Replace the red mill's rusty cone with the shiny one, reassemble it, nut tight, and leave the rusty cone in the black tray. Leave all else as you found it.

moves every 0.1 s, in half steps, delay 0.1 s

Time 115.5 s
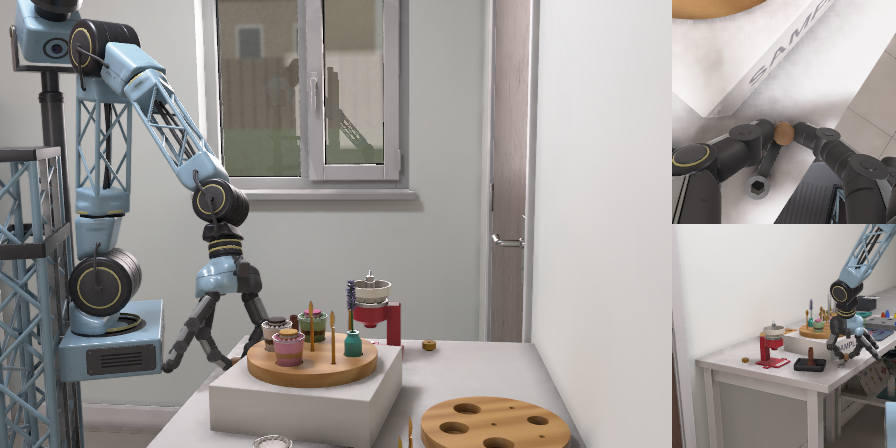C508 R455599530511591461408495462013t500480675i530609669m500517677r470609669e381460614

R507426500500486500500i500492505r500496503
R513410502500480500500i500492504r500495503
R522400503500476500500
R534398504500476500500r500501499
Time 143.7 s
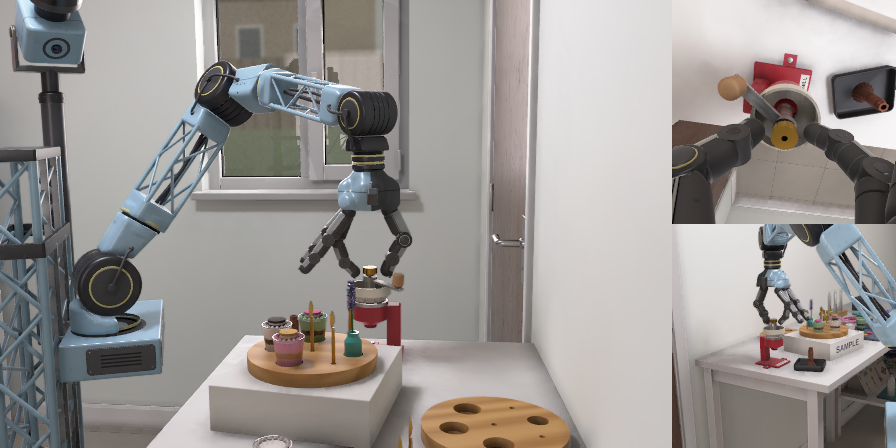C508 R515565554501600499400501505036t500469676i530617663m500529678r470622659e441482643

R500500500500476500500i500505495
R500500500500452500500
R500500500500428500500i500501499
R500498500500410500500
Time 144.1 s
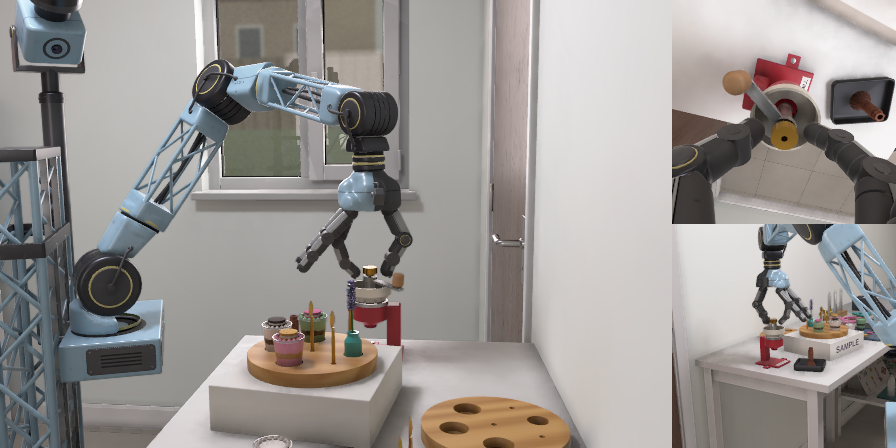C508 R515565554500600500401500488036t500469676i530624657m500529678r470624657e439481641

R499498502500402500500
R500498500499402497500e471480468
R500500500499404497500
R499500502498404499500
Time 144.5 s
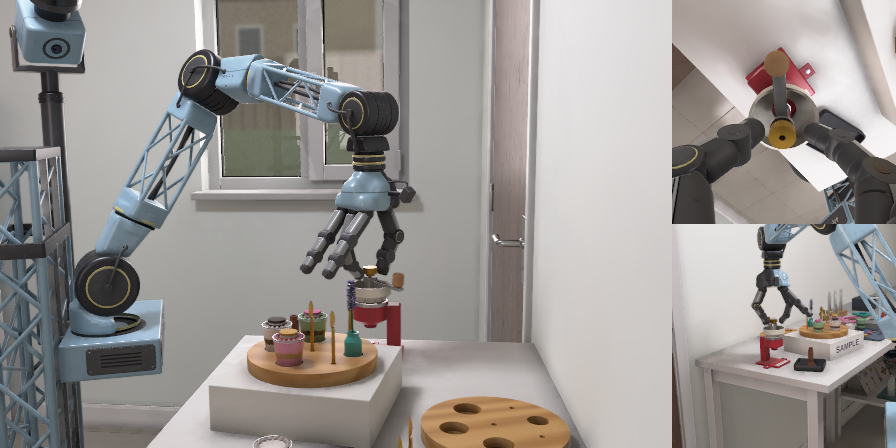C508 R515565554500600500429500429036t500469676i530625657m500529678r470624657e433476633

R498498499500404500500
R500498500500404500500
R500500500501406498500
R499500502499406497500
